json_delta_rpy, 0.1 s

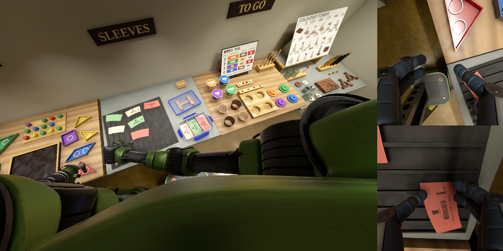R 365 337 28, -1 0 -100, -96 -28 0, 41, tips 0 -29 145, 12 28 147, -12 29 146. L 242 522 151, 1 21 -98, 96 -27 -5, 44, tips 0 31 146, 12 -30 147, -12 -30 147. Base. Camera 90 -11 866, 40 -10 -91, -23 -97 0

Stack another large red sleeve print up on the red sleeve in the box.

{"right": {"position": {"x": 1.6, "y": -1.1, "z": 6.6}, "rotation": {"roll": 0.5, "pitch": 0.5, "yaw": -1.0}, "grip": 0.21}, "left": {"position": {"x": 0.7, "y": -0.6, "z": 0.7}}}
